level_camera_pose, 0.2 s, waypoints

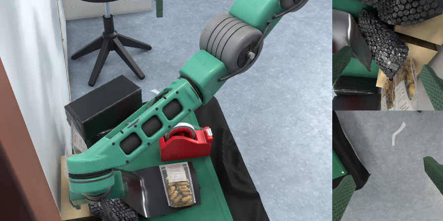R -32 739 1271, 0 100 0, -8 0 100, 104. L -162 834 526, -7 94 34, -98 0 -20, 104. Base. Camera 1005, 0 71 71, 100 1 0
R492685568500600500492500600104 L460708381493594534402500480104 B500500500

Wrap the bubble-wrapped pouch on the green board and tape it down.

R492685567 L460718384493594533402500480090 B500499500
